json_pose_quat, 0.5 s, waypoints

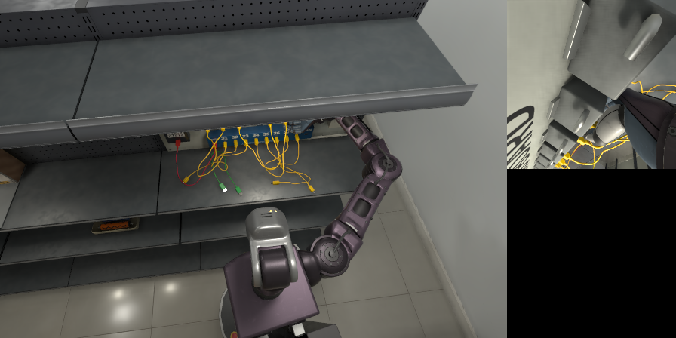R 593 -260 1252, 42 91 -7, 4 -10 -99, 18, tips 8 24 104, 13 53 104, -1 55 106, -13 52 103, -23 51 92. Base. Camera -5 39 2001, 48 -13 -87, -28 -96 -1
{"arm": {"position": [0.593, -0.260, 1.252], "rotation": [0.659, -0.721, 0.130, -0.169], "gripper": 0.018, "thumb": [0.008, 0.024, 0.104], "index": [0.013, 0.053, 0.104], "middle": [-0.001, 0.055, 0.106], "ring": [-0.013, 0.052, 0.103], "little": [-0.023, 0.051, 0.092]}, "base": [0.000, 0.000, 0.000]}

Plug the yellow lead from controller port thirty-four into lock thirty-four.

{"arm": {"position": [0.591, -0.268, 1.252], "rotation": [0.659, -0.720, 0.131, -0.175], "gripper": 0.030, "thumb": [0.012, 0.021, 0.104], "index": [0.020, 0.069, 0.106], "middle": [0.003, 0.059, 0.105], "ring": [-0.010, 0.059, 0.102], "little": [-0.023, 0.060, 0.092]}}
